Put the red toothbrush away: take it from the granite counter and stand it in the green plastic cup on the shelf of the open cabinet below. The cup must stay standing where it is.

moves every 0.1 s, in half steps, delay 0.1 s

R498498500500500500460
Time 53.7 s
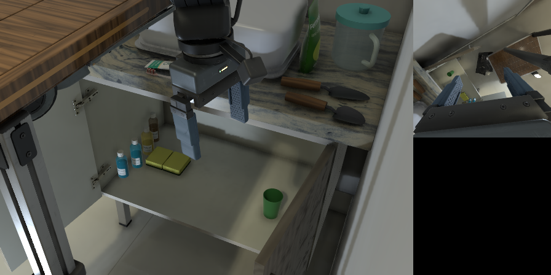C538 R504598378511599500432508427094e497563464

R504500513500500500460
R513506536500500500460
R522512564
R527516587500500498460e444512584
R527518597498500498460e433514591
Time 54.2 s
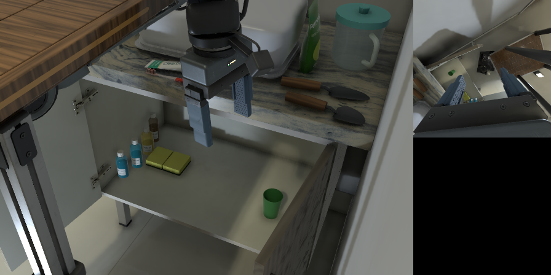C538 R507600388511599500432507427075e494567471

R525520601498498498460e423512591
R523522601498498498460e420514585
R518520602499498496467
R512520601497498495500e432556570
R508522603497498495500e437576563
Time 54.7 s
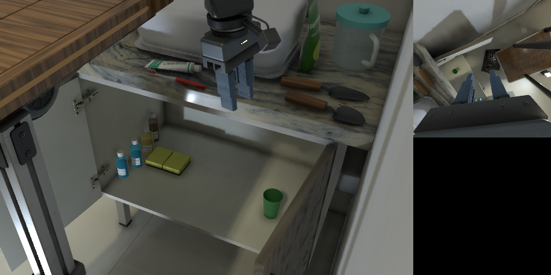C538 R514606416514599498434508426030e475571494

R504524602497498495500
R500524601497498493500
R496524601497498493500
R492526600495498493500
R487528597493496493500e412570535
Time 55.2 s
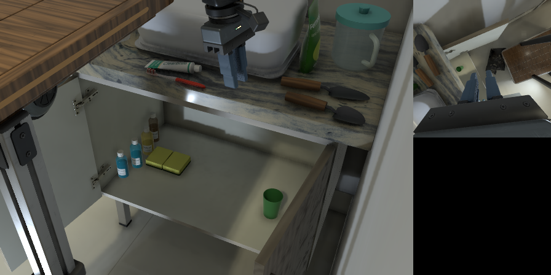C538 R514613443519598494435508424020e454589510

R481528596493496491500
R473530593493496491500
R465528592492496489500
R460528589490494486500
R454526586488492484500
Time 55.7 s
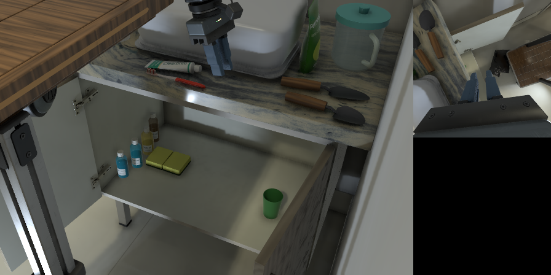C538 R507622469528595487439507421020e428608517

R449524581486492484500e393588483
R443522578485492481500
R440522576485492481500
R436520573485492479500e408588453
R432520570483492479500e438606442
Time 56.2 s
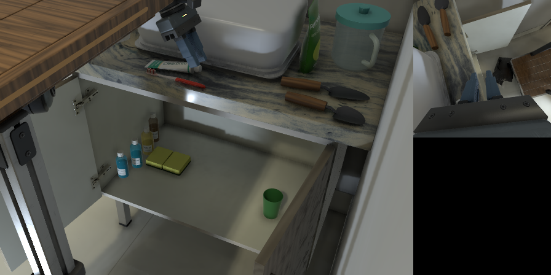C538 R493629491545587477446506416020e399631512

R431520568483492481500e462610435
R429520564483490481500e451582438
R426518561483490479500e434552443
R431516552485492481500e439534452
R447512538488494486500e449518464
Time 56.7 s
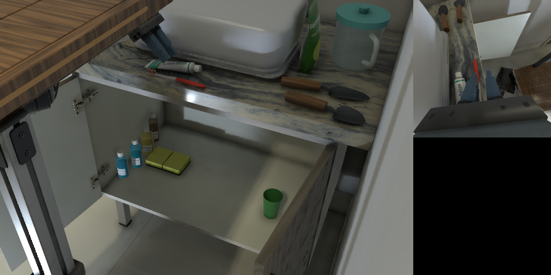C538 R473635509563571469454502411020e382654496

R468504521493496493500e467504481
R487500508
hold
hold
hold
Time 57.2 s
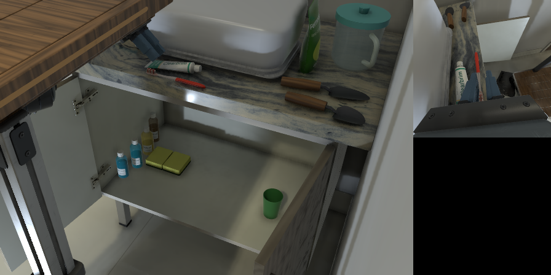C538 R467636513567567467456500410020e375656491

hold
R501496496
R503494494
hold
hold
R500496498
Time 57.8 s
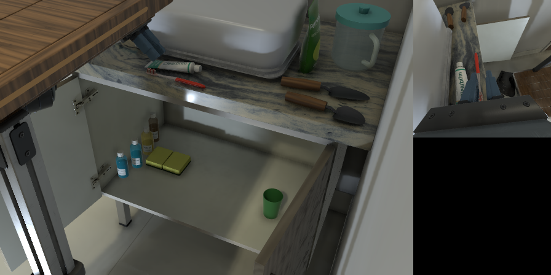C538 R468636513567567467456500410020e375656491

hold
R500498498
R509512505
R519530511500498500500
R520546511
R517554511500498498500
R511546508
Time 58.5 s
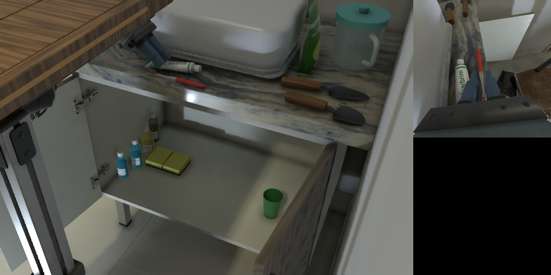C538 R471644515567567467457500410020e377659490

R506534501
R500522498
R500514498
R500506498
R500500498
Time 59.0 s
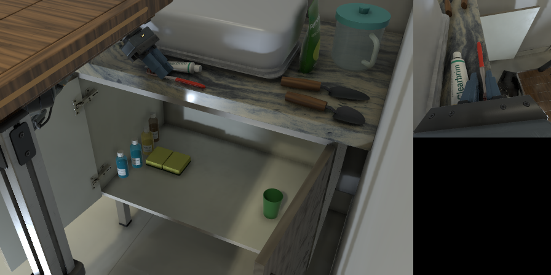C538 R472651516568566468457500410020e379664486

hold
R500496498500498502491
hold
R500496498502500500500
hold
R500496498500500500495
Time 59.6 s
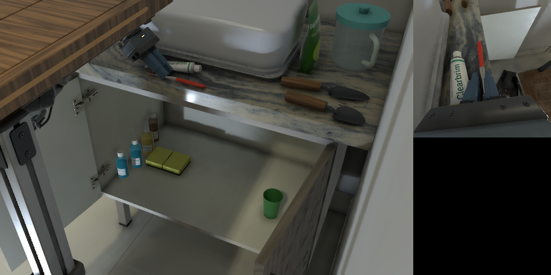C538 R472652516567567468458500409011e378664486

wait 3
R500498498500500500497
R500498498500500500497
R498498498500500500497
R498498500500500500497
R498498500500500500497
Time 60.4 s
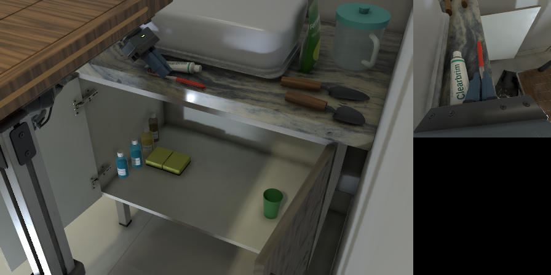C538 R472652516567567468458500409008e378664486

R500498498502500500497
R500498498502500500497
R500496498500500500497
R501480496
R500460490
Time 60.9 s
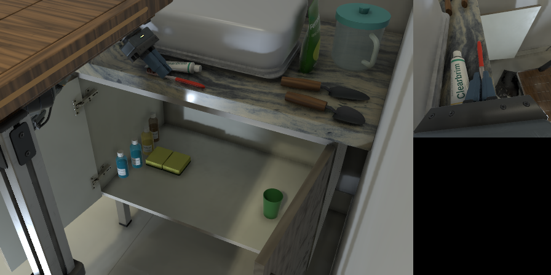C538 R472652516567567468458500409008e378664486

R499450467504502501500
R502452438506506501500
R504472412508508499500
R504496397510512500500
R504526395514514500500e483524467
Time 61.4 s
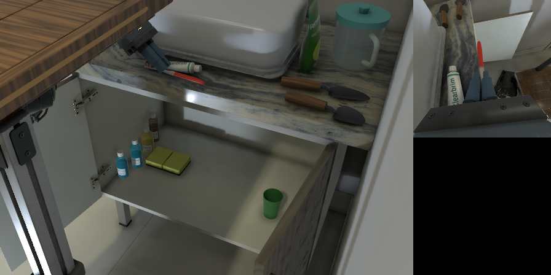C538 R472642505566568469455504411008e377662487

R503550401516516502500e481530456
R504568412518518503497e495548444
R508580420518518501497e497548439
R509576441516516501497e483530451
R506562460512512502497e486520463
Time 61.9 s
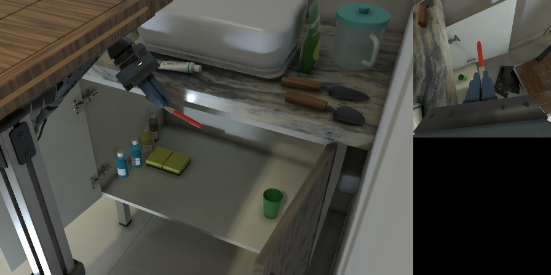C538 R473657481561574471443516420008e374672474

R503536478508508501497e497514477
hold
R500498498
hold
hold
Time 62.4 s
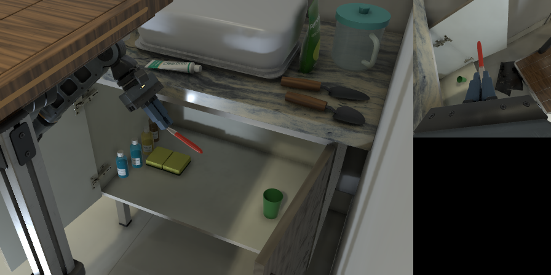C538 R475666476559576472438521425008e372675469

hold
R500498498
R500506498e500508502
R500520498e500522502
R500532500e500536502
R500542498e500544498
R500552498e499550492
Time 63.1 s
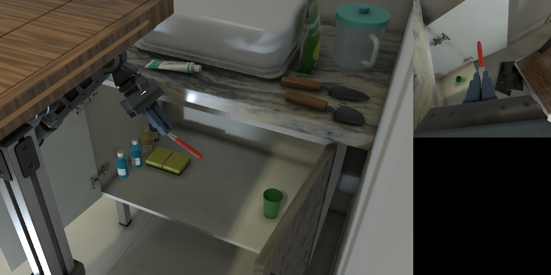C538 R475672476559576472438521424008e372680469

R500550498e499548492
R498542498e500542498
R498538498e500542502
R500542498e500544500
R500540498e502542502
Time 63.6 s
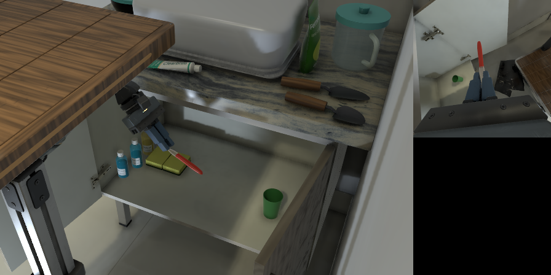C538 R474685475559576472438521424008e372692468

R500540500e502544500
R500540500e502544500
R500538498e500542502
R500538498e500542502
R500540498e500542500
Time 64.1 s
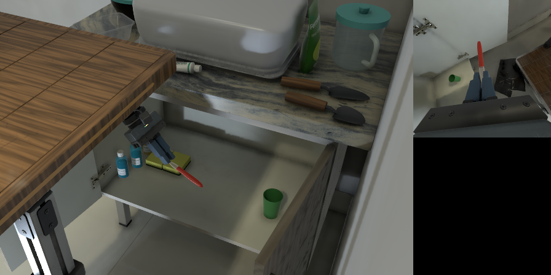C538 R474696476559576472438521424008e372704468

R500540498e500542500
R500538498e500542502
R500532498e501538508
R500522498e502530510
R500510500e501516506
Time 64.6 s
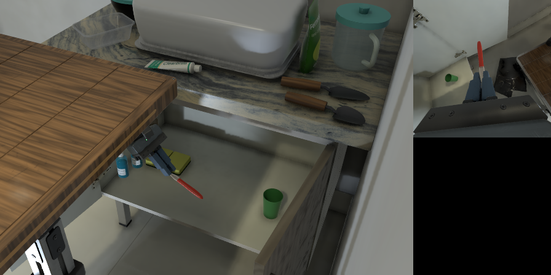C538 R475707475559576472438521424008e372715468

hold
R500498498
hold
hold
R510516512511510496500
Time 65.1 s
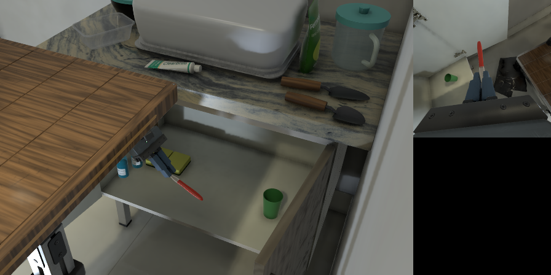C538 R475707476559576472438521424008e372717469

R522534528524520492500
R532552539534528487500
R541560549543534484500
R545564552545536485500
R547562550547534485500
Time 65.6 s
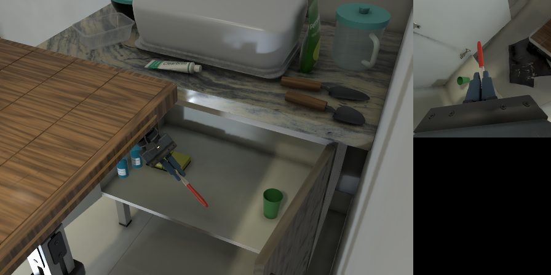C538 R482720485561577479426544449008e374718468

R551562548549534487497e517506505
R555558549550534490500
R559556548550536490500
R561554548550536492497
R565550549549534496497
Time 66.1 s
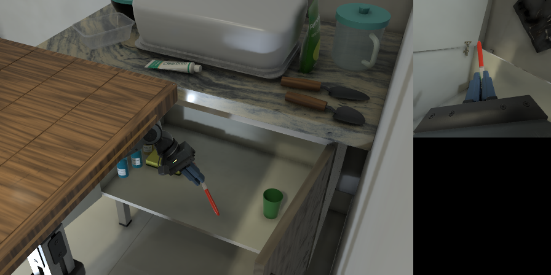C538 R497736498564577492423564499008e379718472

R572544546549532498497e546488540
R578538547551530500497e556488543
R580534545550526504500e564484546
R584528546549522508497e573478550
R586522546549520510497e582474547
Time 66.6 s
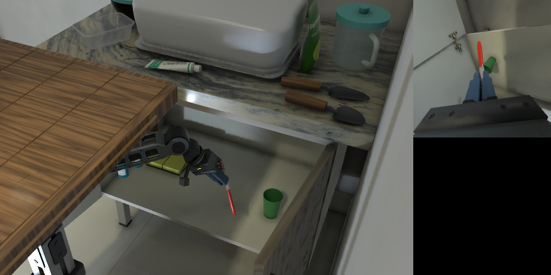C538 R517748511562578509429552547008e392714484

R588516544546518513497e592470547
R588510544544514517497
R589508542544514519497
R587504540542514519497
R572500533534510515497
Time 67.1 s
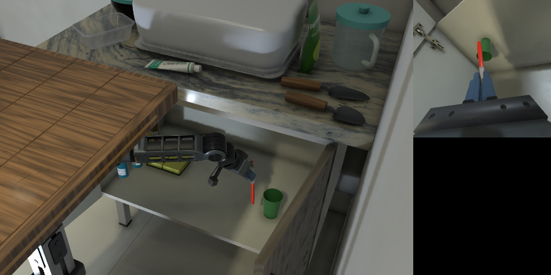C538 R540753523553579531433516573008e416705496

R553498524524506512500
R528496513513504506500
hold
hold
hold
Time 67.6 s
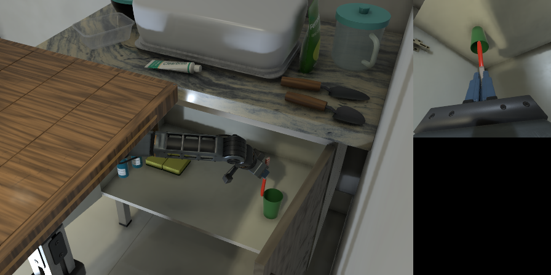C538 R549753527549577540436500577008e431699499

hold
hold
hold
R498496502
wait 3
R520498513
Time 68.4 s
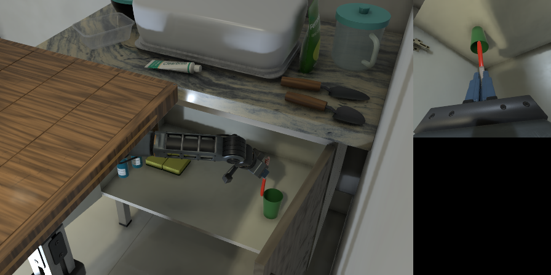C538 R549753527549577540436500577008e431699499

R540502531
R554512541e566484494
R556526543502500500500e571488487
R542546531502500500497e562500479
R524564518502500500497
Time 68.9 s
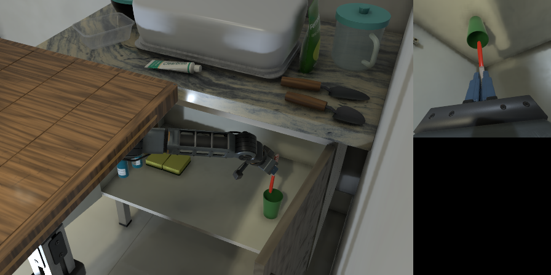C538 R559757535549578540436500577008e443695498

R507578505
R500580500
R496570497
R496554497
R496538497
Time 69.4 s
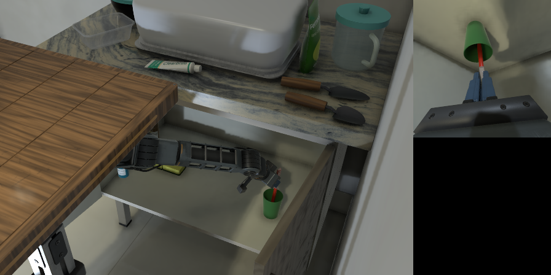C538 R562777537548577541436499577008e452700491

R498528498
R498518500
R498510500
hold
hold
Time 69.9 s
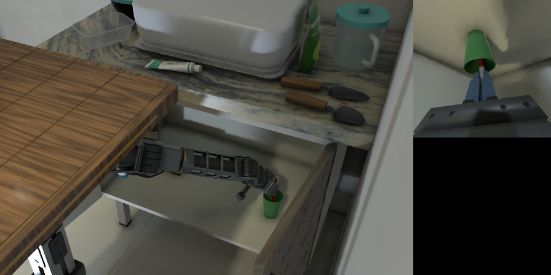C538 R562785537548578541436499577008e455702488

hold
R500498498500500500516
hold
hold
R498498500
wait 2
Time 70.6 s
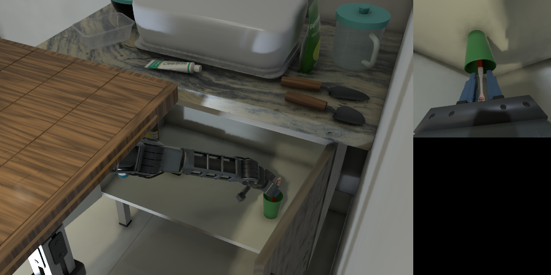C538 R562785537548577541436499577024e456702488

R496486497500500500506
R489472490
R480456483500500500515
R470446473e436510520
R455440463500500500540e420516518
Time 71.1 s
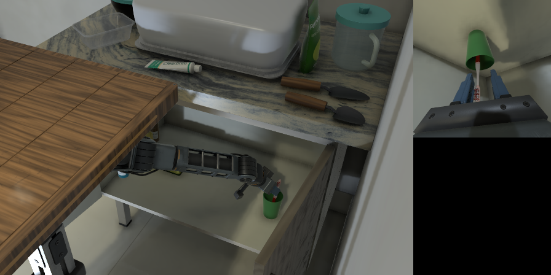C538 R559779535548577541436499577043e450702490

R441440450498500500540e411520514
R430446441498500500540e408522508
R425456436e409524498
R429468438e419524489
R439480448e435522486
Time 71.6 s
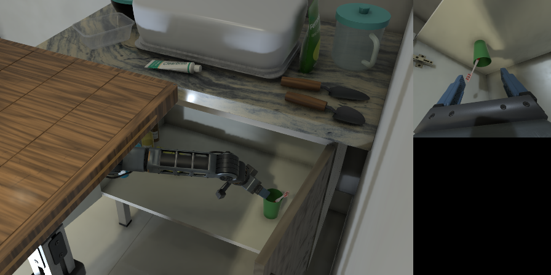C538 R542765521549577541436500577085e426707493

R459492463
R482498483
R497498495
hold
hold
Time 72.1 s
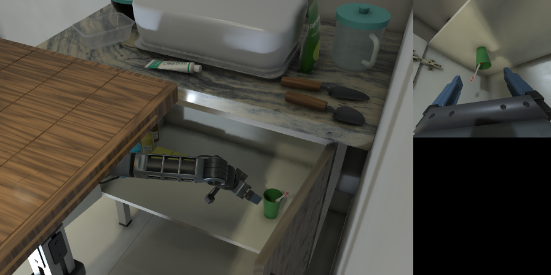C538 R535764515549577541436500577093e417711491

hold
hold
R500498498
hold
hold
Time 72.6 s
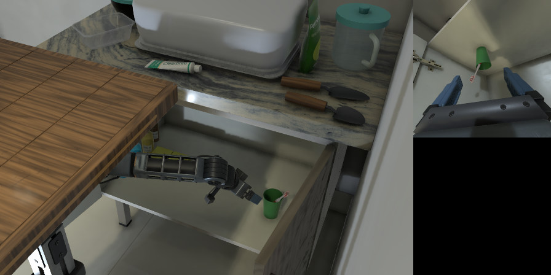C538 R535764515549578540436500577093e417711491

hold
hold
hold
hold
hold
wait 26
done
